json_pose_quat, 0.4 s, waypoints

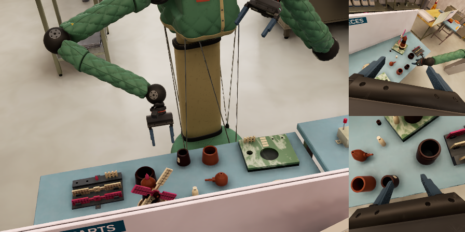R 653 -414 127, 50 -6 -87, -13 -99 0, 72. L 682 -37 597, 35 -74 -57, -85 -50 13, 110. Base. Camera 1935 -627 1269, -77 16 -61, 27 96 -8
{"right": {"position": [0.653, -0.414, 0.127], "rotation": [0.016, 0.964, -0.065, 0.258], "gripper": 0.072}, "left": {"position": [0.682, -0.037, 0.597], "rotation": [0.278, 0.785, -0.413, 0.368], "gripper": 0.110}, "base": [0.000, 0.000, 0.000]}

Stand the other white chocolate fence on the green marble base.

{"right": {"position": [0.649, -0.569, 0.120], "rotation": [0.019, 0.956, -0.060, 0.285]}}
